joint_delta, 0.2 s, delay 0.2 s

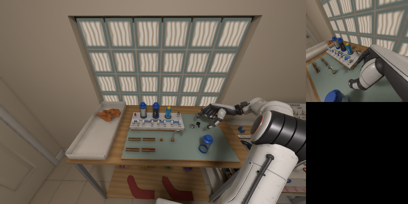R joints 30 35 81 20 105 -94, 610 -72 161, -37 60 -71, 85 53 0, 51, tips 21 17 177, 22 116 178, 9 62 105, -14 57 94, -31 56 85. Torso joints 494. Base. Camera 28 172 697, 80 16 -58, 19 -98 0

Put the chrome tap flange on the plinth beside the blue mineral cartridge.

R467501508523408493487t500504499i500495496m499500500r500500501l501500500 B500500500
